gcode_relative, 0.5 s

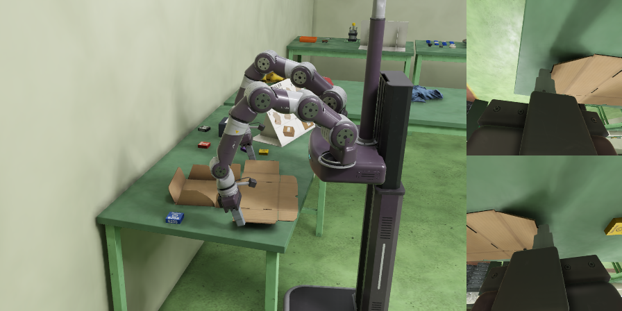R 392 -292 40, -32 6 -94, 2 -100 -7, 0. L 391 294 40, -32 -6 -95, -2 -100 7, 0. Base. Camera 238 1926 965, 10 -92 -38, -99 -11 0

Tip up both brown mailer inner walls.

T1 G91 G1 X-0.2 Y8.8 Z13.7 A0.5 B-1.6 C-0.3 S0.0
T2 G91 G1 X-0.3 Y-9.1 Z13.6 A-0.6 B-1.5 C0.2 S0.0
